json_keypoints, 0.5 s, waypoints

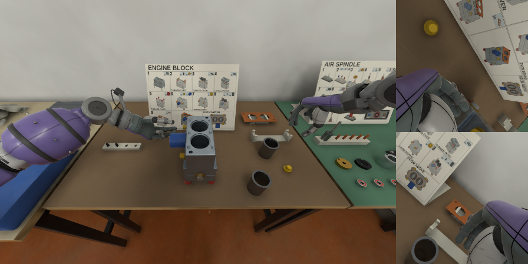R 493 -327 976, 0 0 -100, 99 16 0, 35, tips 15 22 125, 24 72 125, 6 72 125, -10 40 66. L 537 96 940, 1 -100 0, -26 0 97, 37, tips 15 -21 124, 24 -73 125, 6 -73 125, -10 -40 66. Base. Head 0 45. Camera 182 0 1266, 71 0 -71, 0 -100 0
{"right": {"points": [493.8, -327.0, 1095.9, 466.1, -331.7, 976.0, 520.4, -322.8, 975.8], "thumb": [14.8, 21.7, 124.6], "index": [23.6, 71.8, 125.3], "middle": [6.4, 71.8, 125.0], "ring": [-9.9, 40.2, 66.2]}, "left": {"points": [535.8, 215.8, 940.5, 529.7, 95.6, 967.5, 544.2, 95.9, 912.9], "thumb": [15.1, -21.0, 124.2], "index": [23.6, -72.6, 125.4], "middle": [6.1, -72.6, 125.1], "ring": [-9.9, -40.2, 66.4]}, "base": [0.0, 0.0, 0.000], "head": [0.000, 0.785]}

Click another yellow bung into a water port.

{"right": {"points": [471.2, -333.0, 1055.9, 443.7, -327.4, 936.0, 497.5, -338.7, 935.8], "thumb": [15.3, 21.5, 123.8], "index": [23.7, 71.2, 125.5], "middle": [6.4, 71.2, 125.2], "ring": [-9.9, 40.0, 66.9]}, "left": {"points": [535.9, 215.8, 940.5, 529.6, 95.6, 968.1, 544.4, 95.9, 912.2], "thumb": [15.2, -20.8, 124.2], "middle": [6.1, -73.7, 124.9], "ring": [-9.9, -40.2, 66.5]}, "base": [-0.1, 0.0, 0.000], "head": [0.000, 0.783]}
